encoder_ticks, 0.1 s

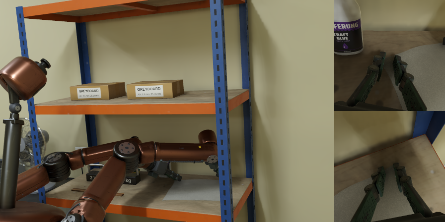R joints 131 24 124 69 92 61 117, 899 -527 27, 62 -6 -78, -9 -100 0, 22. L joints 124 10 -79 38 -109 52 -136, 853 -302 23, 76 -31 -57, -38 -93 -1, 21. Torso joints 170. Camera -779 -1003 603, 90 40 -14, 39 -92 -7
3539,2319,3459,2833,3096,2745,3376,22,3459,2159,1152,2485,812,2637,502,21,170

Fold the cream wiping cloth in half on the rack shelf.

3534,2318,3463,2834,3099,2743,3373,22,3455,2156,1149,2483,810,2634,504,21,170
